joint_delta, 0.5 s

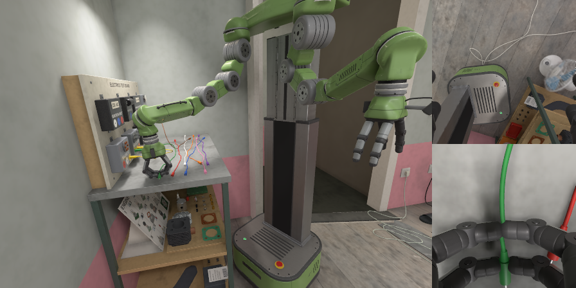R joints -4 30 27 30 38 -110 -116, 611 -152 855, -7 4 -100, -90 42 8, 0, tips 18 -7 130, 18 4 131, -18 10 130, -18 -10 130. L joints 61 -43 89 69 114 155 -135, 240 478 1001, 0 -1 -100, 99 -14 0, 126, tips 18 74 147, 18 -74 147, -18 -74 147, -18 74 147. Torso joints 782. Base. Camera 876 598 1199, -58 -76 -28, -78 62 -7

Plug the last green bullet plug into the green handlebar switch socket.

R500471571508540426541500t500518485i500472475m500473479r500526479
